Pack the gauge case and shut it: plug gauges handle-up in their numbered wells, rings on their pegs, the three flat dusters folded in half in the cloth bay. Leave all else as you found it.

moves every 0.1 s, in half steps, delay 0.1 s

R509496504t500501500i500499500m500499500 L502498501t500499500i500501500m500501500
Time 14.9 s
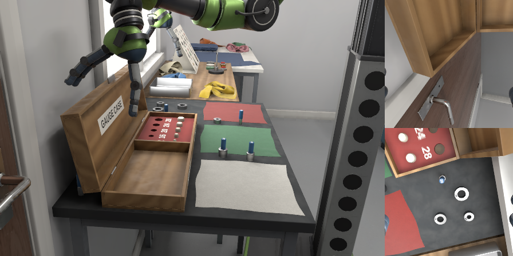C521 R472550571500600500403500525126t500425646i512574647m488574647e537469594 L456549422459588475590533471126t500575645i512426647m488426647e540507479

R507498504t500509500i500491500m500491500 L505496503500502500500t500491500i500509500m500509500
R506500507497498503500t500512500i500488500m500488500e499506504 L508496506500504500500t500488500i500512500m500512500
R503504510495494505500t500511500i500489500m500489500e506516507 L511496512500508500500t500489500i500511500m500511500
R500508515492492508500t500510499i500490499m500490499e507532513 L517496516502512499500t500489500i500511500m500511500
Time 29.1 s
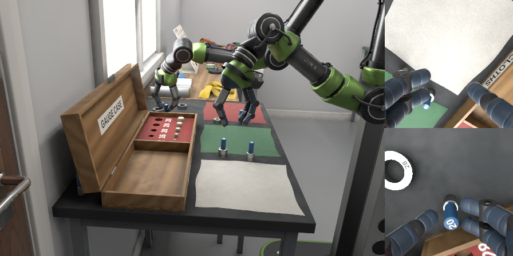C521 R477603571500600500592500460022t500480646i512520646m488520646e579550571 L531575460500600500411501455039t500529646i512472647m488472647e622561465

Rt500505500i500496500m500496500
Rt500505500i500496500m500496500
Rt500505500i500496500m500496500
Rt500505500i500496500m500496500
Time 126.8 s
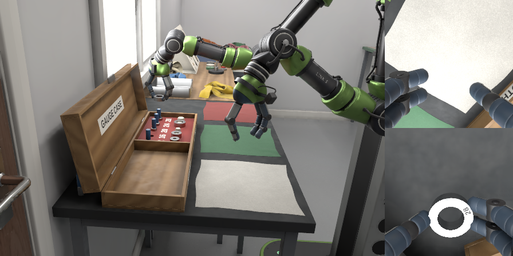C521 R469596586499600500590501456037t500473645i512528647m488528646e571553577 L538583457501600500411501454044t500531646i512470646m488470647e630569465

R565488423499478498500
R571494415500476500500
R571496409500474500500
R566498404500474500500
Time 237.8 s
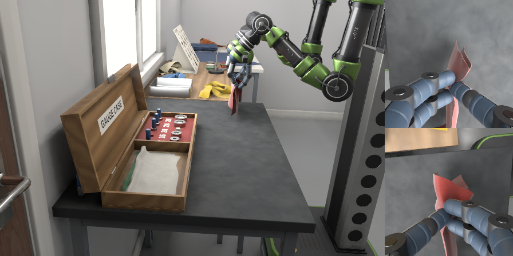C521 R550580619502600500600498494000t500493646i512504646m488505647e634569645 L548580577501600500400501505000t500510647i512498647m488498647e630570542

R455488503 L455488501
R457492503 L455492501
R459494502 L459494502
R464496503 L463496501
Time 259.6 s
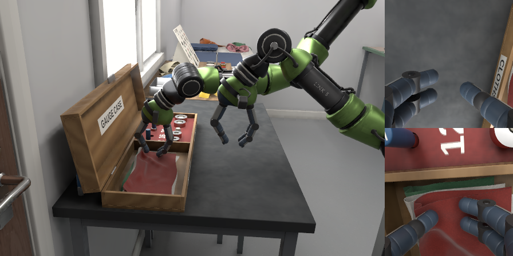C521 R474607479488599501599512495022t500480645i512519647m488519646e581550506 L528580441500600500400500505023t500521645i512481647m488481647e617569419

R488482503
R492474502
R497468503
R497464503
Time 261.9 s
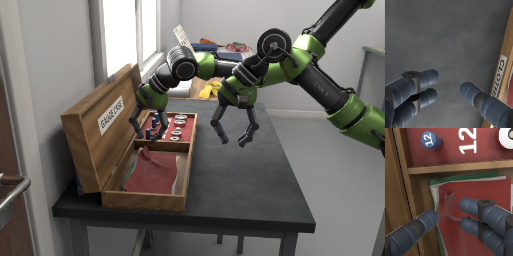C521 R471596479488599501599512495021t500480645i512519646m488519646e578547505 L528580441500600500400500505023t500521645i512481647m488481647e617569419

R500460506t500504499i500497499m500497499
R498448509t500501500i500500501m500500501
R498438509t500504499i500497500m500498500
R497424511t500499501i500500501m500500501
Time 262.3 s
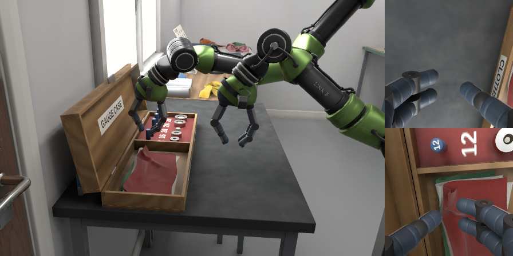C521 R470589480488599501599512495016t500484645i512517646m488517646e577547506 L528580441500600500400500505023t500521645i512481647m488481647e617569419

R497414513
R495404514i500501500
R495400514
R495398514
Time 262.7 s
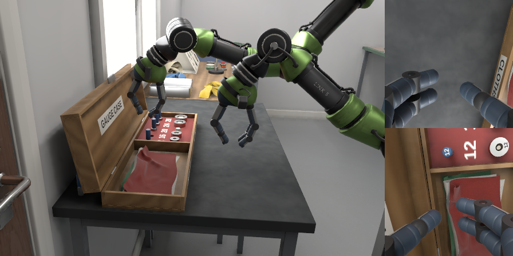C521 R469576482488599501599512495017t500483646i512516647m488517647e575545506 L528580441500600500400500505023t500521645i512481647m488481647e617569419

R493404514
R488410516
R481420515499500498500
R472428518499500496500
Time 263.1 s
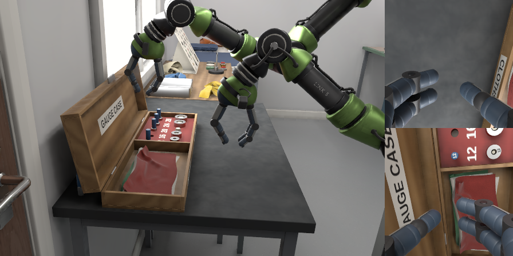C521 R468561484488599501599512495017t500483646i512516647m488517647e570540505 L528580441500600500400500505023t500521645i512481647m488481647e617569419

R465434517
R459440517499500496500
R455446516499500496500
R452456515
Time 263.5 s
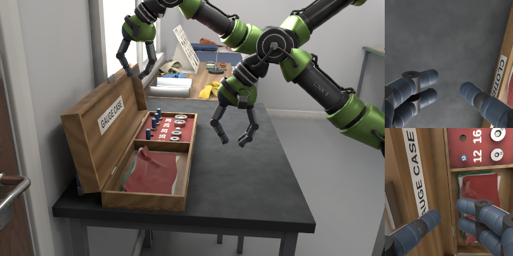C521 R461549487490600500599510495017t500483646i512516647m488517647e561529506 L528580441500600500400500505023t500521645i512481647m488481647e617569419

R452468513499500498500
R451482509
R451492509
R452498506
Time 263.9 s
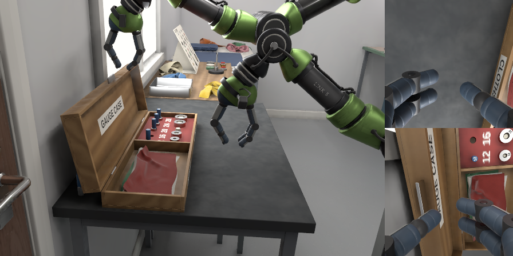C521 R453546489492600500600508495017t500483646i512516647m488517647e556522506 L528580441500600500400500505023t500521645i512481647m488481647e617569419

R458502507
R468504504
R478508504
R486512502
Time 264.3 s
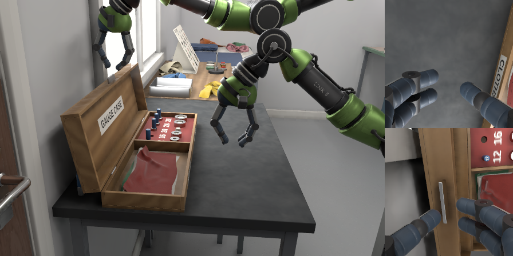C521 R446546489492600500600508495017t500483646i512517647m488517647e551513506 L528580441500600500400500505023t500521645i512481647m488481647e617569419

R490516503
R496518501
R501518502
R502520501
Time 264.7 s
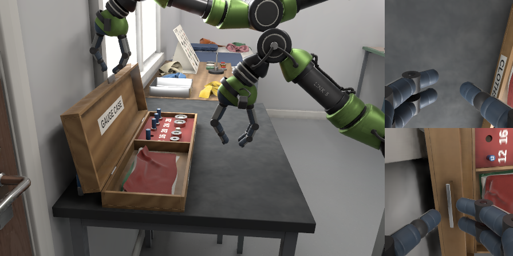C521 R444549490492600500600508495017t500483646i512517647m488517647e550510506 L528580441500600500400500505023t500521645i512481647m488481647e617569419

R502520501
R504518501
R504516501
hold
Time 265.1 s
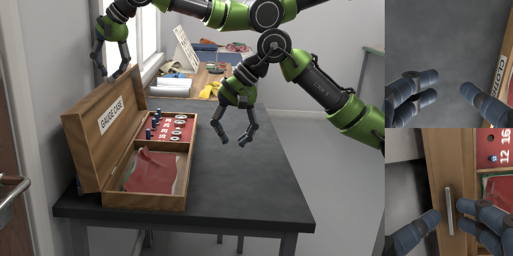C521 R444553490491600500599509495017t500483646i512517647m488517647e551511507 L528580441500600500400500505023t500521645i512481647m488481647e617569419

hold
hold
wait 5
R504498501t500505500i500495500m500495500
R504500501
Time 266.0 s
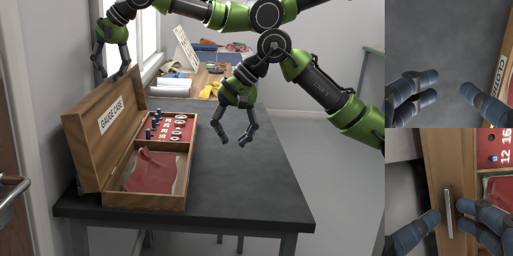C521 R444554490491600500599509495015t500483646i512516647m488516647e551511507 L528580441500600500400500505023t500521645i512481647m488481647e617569419

Rt500505500i500495500m500494500
R504502501t500505500i500495500m500494500
R504500501t500505500i500495500m500494500
Rt500505500i500495500m500494500
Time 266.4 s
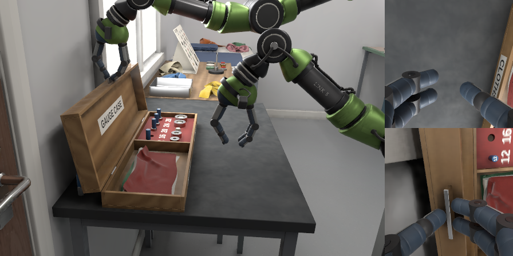C521 R444554490491600500599509495004t500489646i512510647m488510647e551512507 L528580441500600500400500505023t500521645i512481647m488481647e617569419

Rt500502499i500499499m500498499
Rt500507496i500495497m500494497
R504500501t500513493i500491496m500490495
Rt500516492i500489495m500488494
hold
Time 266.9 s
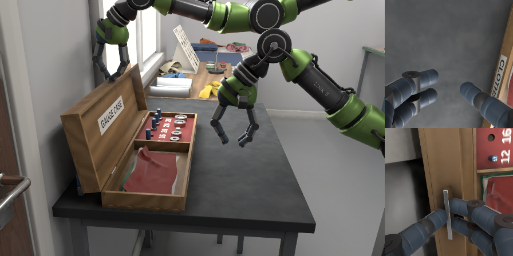C521 R444554490491600500599509495001t500490645i512509646m488508647e551512507 L528581441500600500400500505023t500521645i512481647m488481647e617569419

hold
R508496500
R513496501501500502500
R516494500501500504500
R523494500500500506500
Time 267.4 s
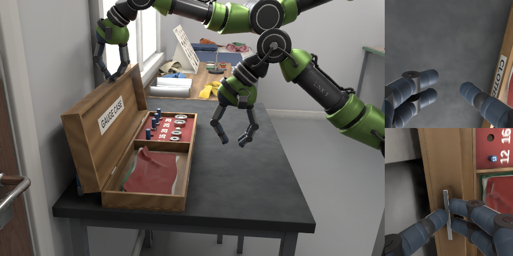C521 R445554490491600500599509495000t500491645i512508646m488508646e552514507 L528581441500600500400500505023t500521645i512481647m488481647e617569419

R529492499500500508500
R535492499500500508500
R539492498501500510500
R545492499501500512500
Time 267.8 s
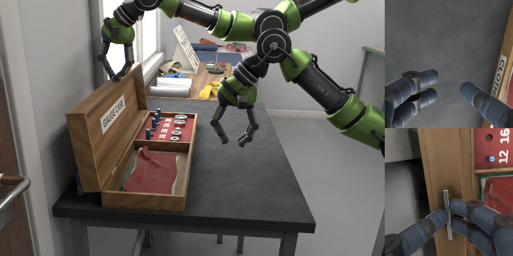C521 R448553489487599500599513495000t500491645i512508646m488508646e555521507 L528581441500600500400500505023t500521645i512481647m488481647e617569419

R547494498502500514500
R549494497502500514500
R549496497502500514500
R549498499502500514500
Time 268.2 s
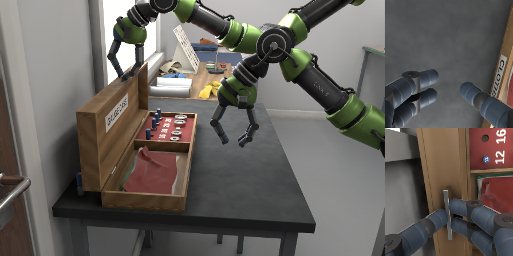C521 R455553489480598501598520495000t500491645i512508646m488508646e562532507 L528580441500600500400500505023t500521645i512481647m488481647e617569419

R549500499500500515500
R549502499500500515500
R549502499502500514500
R549504497502500514500
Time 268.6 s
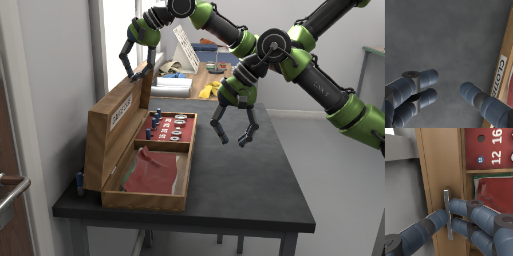C521 R462553489472596501596528495000t500491645i512508646m488508646e571541507 L528580441500600500400500505023t500521645i512481647m488481647e617569419

R549506497502500516500
R549506497500500516500
R548508500501500518500
R548510500501500518500
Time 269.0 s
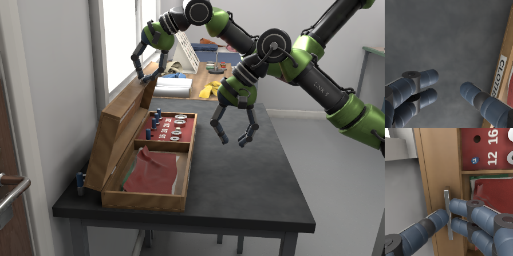C521 R469554488464593502593536495000t500491645i512508646m488508646e579549508 L528581441500600500400500505023t500521645i512481647m488481647e617569419

R547512498501500518500
R547512498501500518500
R545514499501500518500
R545516499501500518500
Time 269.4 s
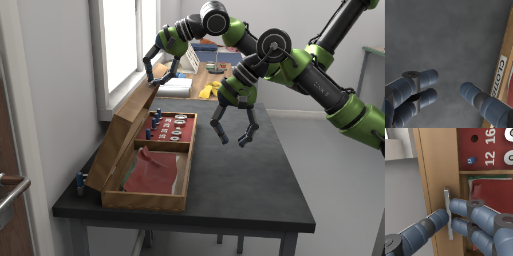C521 R476556488455589502589545495000t500492645i512508646m488508646e590556510 L528581441500600500400500505023t500521645i512481647m488481647e617569419

R545516499503500518500
R545518499503500518500t500513494
R543520499503500518500
R543522499501500518500
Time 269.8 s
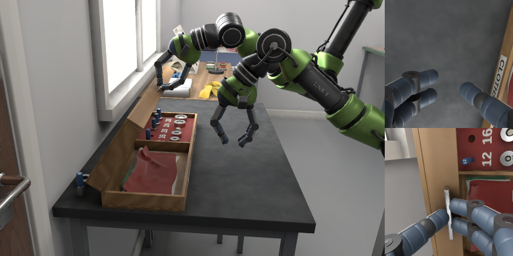C521 R482560487446584502584554496000t500492645i512509646m488508647e600562512 L528581441500600500400500505023t500521645i512481647m488481647e617569419

R543522499501500518500
R541524500500500516500
R539524500500500516500
R539526500502500516500
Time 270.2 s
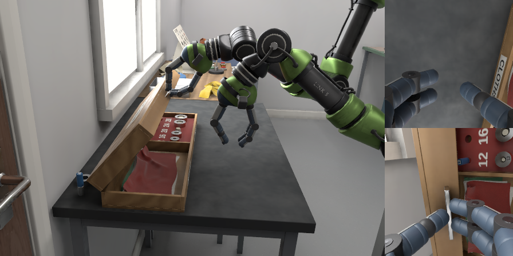C521 R489564487438578503578562496000t500492645i512509646m488508647e611566515 L528581441500600500400500505023t500521645i512481647m488481647e617569419

R539528500502500516500
R537530501502500516500
R537530501500500516500
R535532499500500515500
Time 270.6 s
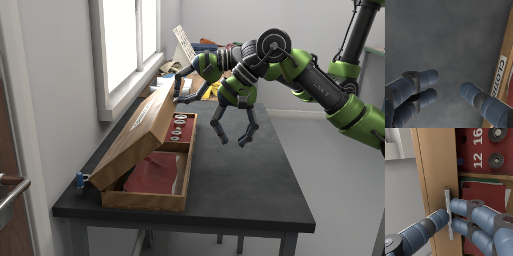C521 R494568487431572503572569497000t500492644i512509646m488509647e620568518 L528581441500600500400500505023t500521645i512481647m488481647e617569419

R533530500500500515500
R531530500501500512500
R527528501501502512500t500512495i500488495m500487494
R525526502501502510500
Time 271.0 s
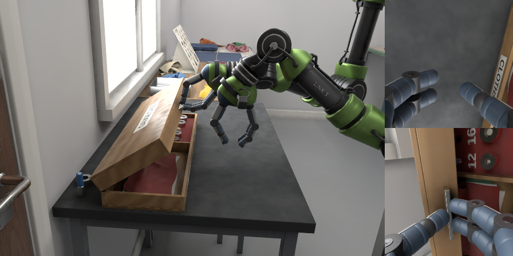C521 R498573487425566503566575497000t500492644i512509646m488509647e628570521 L528581441500600500400500505023t500521645i512481647m488481647e617569419

R521522501500500508500
R519520501502500506500
R515516502501500504500
R513510503501500504500
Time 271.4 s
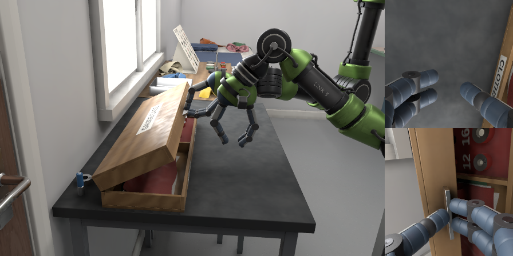C521 R501578486422562503562578497000t500492645i512509647m488509647e632570523 L528581441500600500400500505023t500521645i512481647m488481647e617569419

R509506502
R507502502
hold
hold
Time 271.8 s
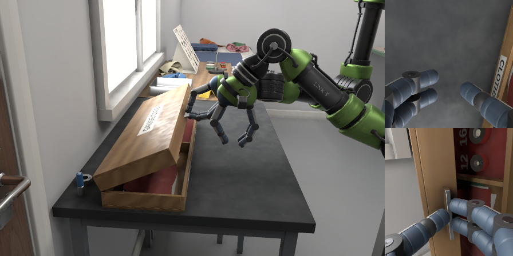C521 R502579486421561504561579498000t500492645i512509647m488509647e634570524 L528581441500600500400500505023t500521645i512481647m488481647e617569419

hold
R507500502 L501492498500496500500
R509504502499502502500 L498486494500492500500
R511510501 L494478491501486502500
R513514503499502504500 L491470488502482501500
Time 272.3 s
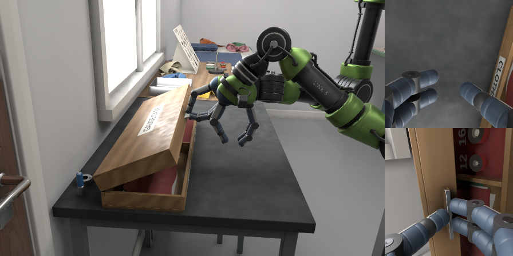C521 R503580486420560504560580497000t500492645i512509647m488509647e634570524 L528579441500600500400500503023t500521645i512481647m488481647e617569419

R515520502502500506500 L485462483502476501500
R517524502502500506500 L482452480502470501500
R517526502500500506500t500510495i500487493m500486493 L479444475502464501500
R517528502500502506500 L474436472504460501500
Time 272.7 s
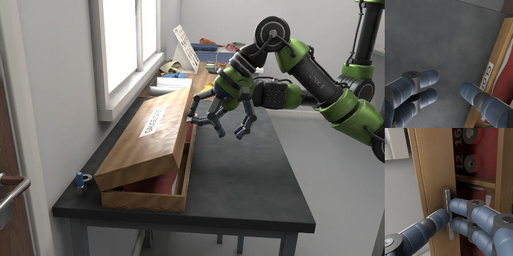C521 R504583486419558504558582497000t500492645i512509647m488509647e636570525 L525574438500600502401500489023t500521645i512481647m488481647e612568420

R517530502500502506500 L471432466504456501500
R517530502500502508500 L466432464504454501500
R517530502 L462438465502454501500
R515530502502500506500 L460446465502454501500
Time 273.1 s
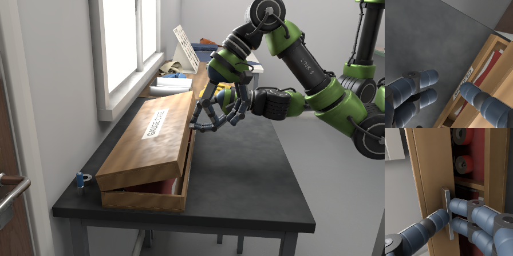C521 R506588486416555504555584497000t500492644i512509646m488509647e638570526 L520563432498600504406500465023t500521645i512481647m488481647e602565422

R513530503502500506500 L459458469502454501500
R513530503502500506500 L459468469503452503500
R511528503500500506500 L459476469503452503500
R511526501 L457478470502454506500
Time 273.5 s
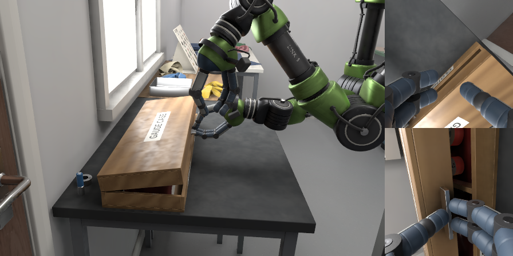C521 R508593486415552504552586498000t500492645i512509646m488509647e639570527 L513557427496600505419500442023t500521645i512481647m488481647e592561422

R509524502 L455480469501454504500
R507520502501500502500 L453482469501454504500
R505518503501502502500 L450482468503454503500
R502514501501502504500t500510496i500491496m500489495 L448482468503454505500
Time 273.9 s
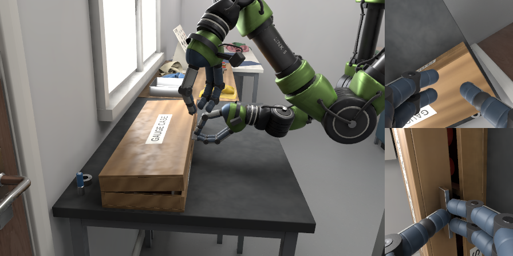C521 R510597486414550504550586498000t500494644i512506644m488506645e640570527 L505554421493600505436499423023t500521645i512481647m488481647e585557422

R498514501t500507497i500495499m500494498 L448484468503454505500
R498512501t500507497 L451484470501456504500
R496508501499500502500t500508496i500493497m500492497 L456484472501460504500
R496506501 L463486477501464504500
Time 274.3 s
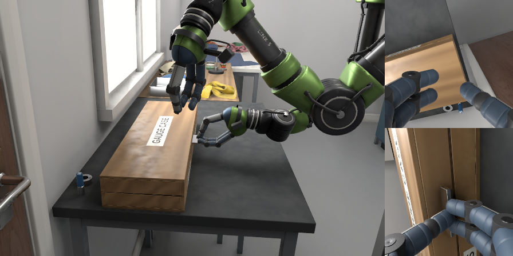C521 R510599486413549505549587498000t500497642i512506645m488506645e640570527 L497551416489599504458499409023t500521645i512481647m488481647e577552422

R496506501 L470488479501470504500
R496506501 L475490482501476502500
L480492487501482502500
R496508501 L485494491500488500500
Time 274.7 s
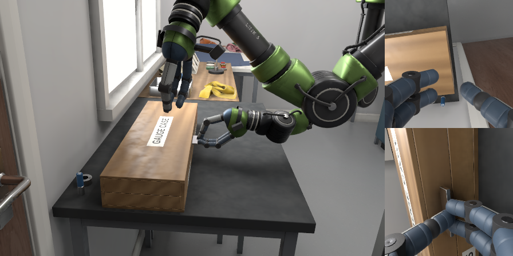C521 R510600486413549504548587497000t500497642i512505645m488505645e640570527 L492549413487599503473500404023t500521645i512481647m488481647e571548421

hold
R496506501500500500500
hold
hold
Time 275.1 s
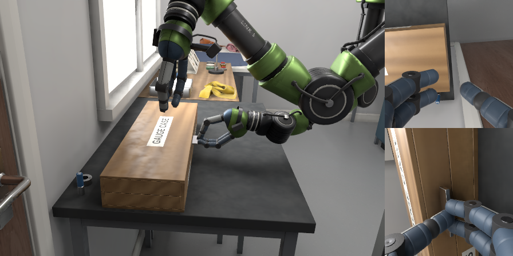C521 R510600486412548504548588498000t500497642i512505644m488505645e640570527 L490549412487599503477500403023t500521645i512481647m488481647e569546421

hold
R501504502t500504498i500496499m500496498
R506502500t500490502i500509501m500509501
R515498500t500474503i500519502m500522502
R518494499t500469503i500525502m500528502
R520488499499500498500t500475502i500523501m500523501
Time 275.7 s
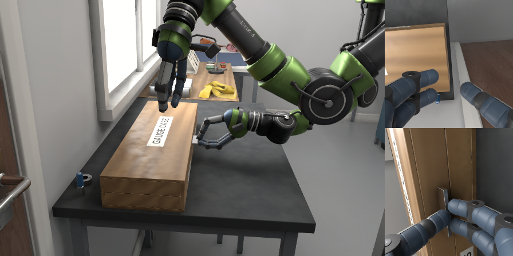C521 R511601486413548504548588498006t500488644i512511645m488512646e640570527 L490549412487599503477500403023t500521645i512481647m488481647e569546421

R516486498t500488500
R510484497499500496500
R502486499500500494500t500499500i500503500
R500486500500500492500
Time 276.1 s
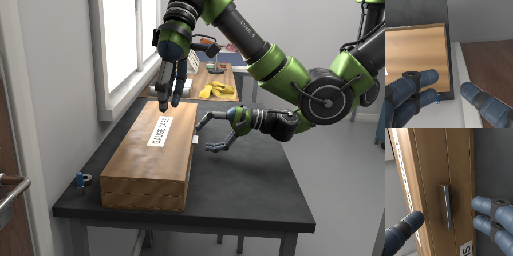C521 R513599486413549504549587497052t500465645i512533646m488534647e642570529 L490549412487599503477500403023t500521645i512481647m488481647e569546421

R498486501
hold
R502494499499500498500
R502496499
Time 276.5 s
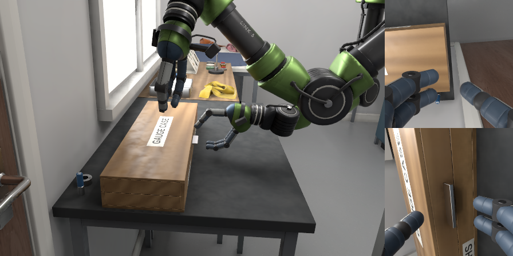C521 R513597486415553504552585497053t500464645i512534646m488535647e642570529 L490549412487599503477500403023t500521645i512481647m488481647e569546421

hold
hold
hold
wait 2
R501500502
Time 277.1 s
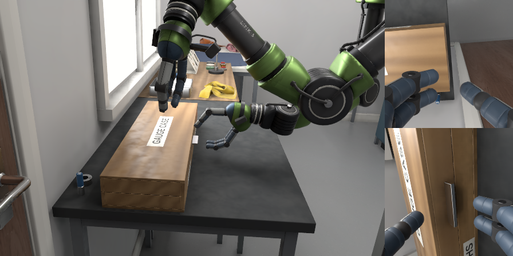C521 R513597486415553504553585497053t500464645i512534646m488535647e642570529 L490549412487599503477500403023t500521645i512481647m488481647e570546421

hold
hold
R502500499
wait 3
R503498497 B501499500
R507498496 B503498500
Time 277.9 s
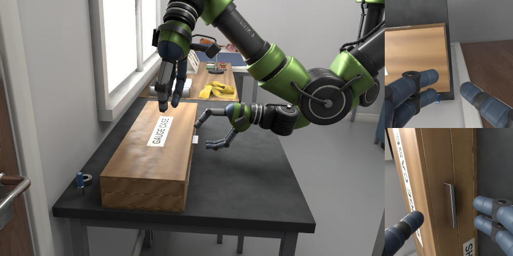C521 R513597486415553504553585497053t500464645i512534646m488535647e642570529 L490549412487599503477500403023t500521645i512481647m488481647e570546421

R511498493 B504497500
R514500490 B506495500
R517500487 B507494500
R521500484 B508493500
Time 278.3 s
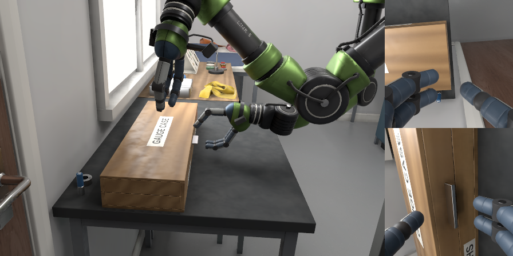C521 R512597486415553504553585497053t500464645i512534646m488535647e641570530 L488549413487599503477500403023t500521645i512481647m488481647e568546422

R522500482 B509493500
R525498479 B510492500
R529498476 B511491500
R531498475 B512490500
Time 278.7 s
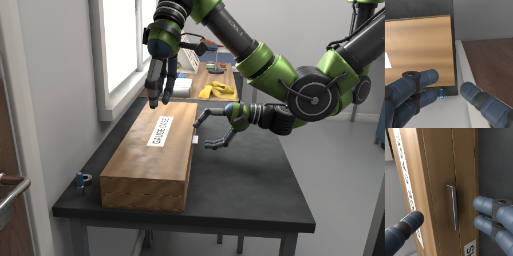C521 R512597486415553504553585497053t500464645i512534646m488535647e638570534 L484549417487599503477500403023t500521645i512481647m488481647e564546425

R532500473 B513490500
R532500473 B513490500
R532500471 B513490500
R534498471 B513490500
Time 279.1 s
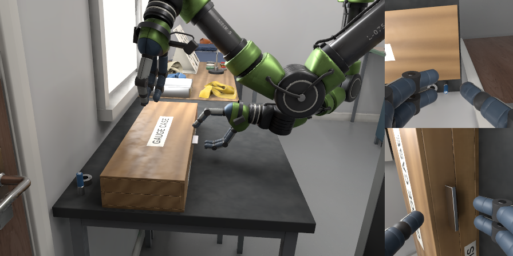C521 R512597486415553504553585497053t500464645i512534646m488535647e633570540 L479549421487599503477500403023t500521645i512481647m488481647e559546430

R534498471 B513490500
R534498472 B513489500
R532498473 B512490500
R531498475 B512490499
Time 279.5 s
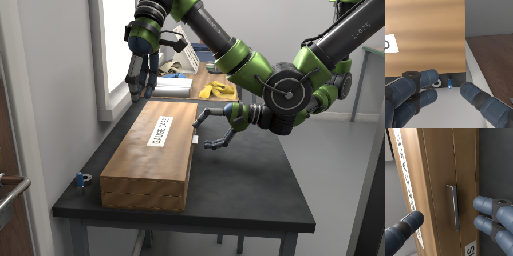C521 R512597486415553504553585497053t500464645i512534646m488535647e627569546 L474549426487599503477500403023t500521645i512481647m488481647e554546434

R529498476 B511491499
R527500476 B510492500
R525500479 B509493500
R524500479 B508493500
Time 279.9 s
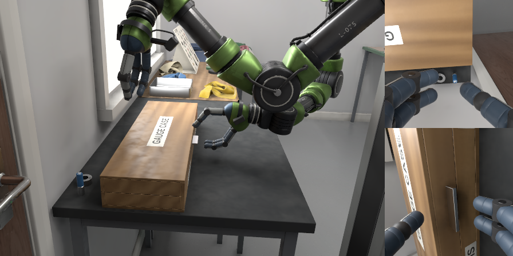C521 R512597487415553504553585497053t500464645i512534646m488535647e622569550 L469549430487599503477499403023t500521645i512481647m488481647e549546438

R520498482 B507494500
R517498485 B506496500
R514498490 B505497500
R510498491 B503498500
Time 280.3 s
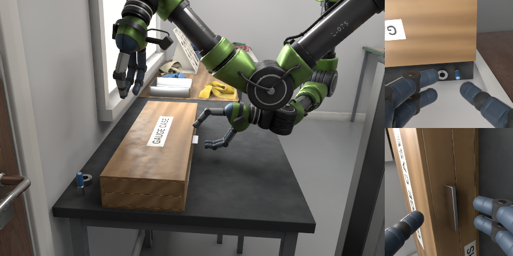C521 R512597486415553504553585497053t500464645i512534646m488535647e619570553 L467549432487599503477499403023t500521645i512481647m488481647e546546441

hold
hold
hold
hold
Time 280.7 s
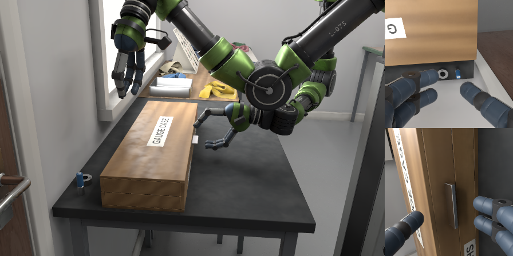C521 R512597486415553504553585497053t500464645i512534646m488535647e618570553 L466549433487599503477500403023t500521645i512481647m488481647e546546442

hold
hold
R502498499 L502502501
Re500508500 L502506501e500508500
